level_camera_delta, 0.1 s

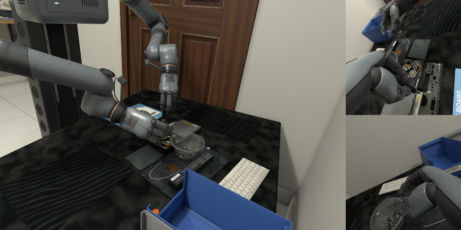R -1 325 571, 72 50 48, 56 -1 -83, 9, tips 17 29 123, 25 64 125, 6 44 75, -13 40 67. L -11 345 779, -3 100 4, -16 -5 99, 8, tips 16 -33 123, 24 -58 124, 6 -59 124, -14 -43 56. Base. Camera 960, 3 44 90, 100 -7 0

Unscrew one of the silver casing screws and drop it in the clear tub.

R500500500500500500499t500500500i500500500m500499500r500501500 L501497497497546503492t507463482i498522489m500518489r500500500 B500500500
